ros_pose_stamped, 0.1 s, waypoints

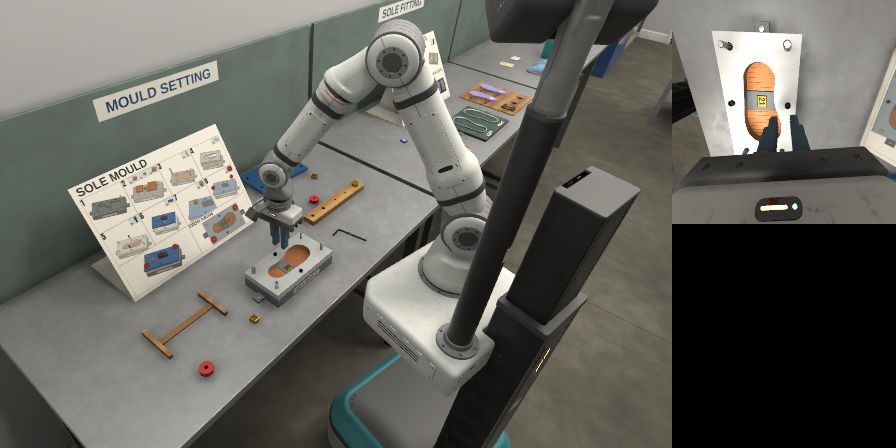R 408 265 85, -2 -2 -100, 94 33 -2, 17. Base. Camera -323 750 885, 56 -52 -64, -64 -77 6
pose: {position: {x: 0.4076, y: 0.2651, z: 0.0854}, orientation: {x: -0.579, y: -0.816, z: 0.012, w: 0.002}}
gripper: {position: 0.0167}
base: {forward: 0.0000, left: 0.0000, turn_left: 0.000}

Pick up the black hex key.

pose: {position: {x: 0.4035, y: 0.2431, z: 0.0915}, orientation: {x: -0.518, y: -0.855, z: 0.035, w: 0.012}}
base: {forward: 0.0006, left: 0.0000, turn_left: 0.000}
